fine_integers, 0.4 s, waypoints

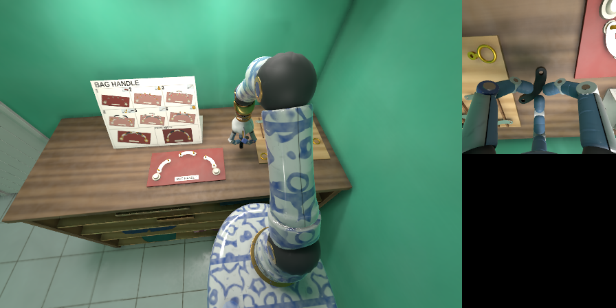R 513 46 68, 0 0 -100, 56 83 0, 16, tips 0 -19 132, 13 8 131, -12 8 132. Base. Head -6 56. Camera 11 144 711, 56 -6 -82, -10 -99 0
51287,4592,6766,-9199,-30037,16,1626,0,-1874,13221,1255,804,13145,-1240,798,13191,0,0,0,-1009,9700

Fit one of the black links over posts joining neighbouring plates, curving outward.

50915,19783,6725,-13394,-28393,-25,151,0,-1413,12957,1263,416,13042,-1177,375,13021,0,2,0,-1005,9698
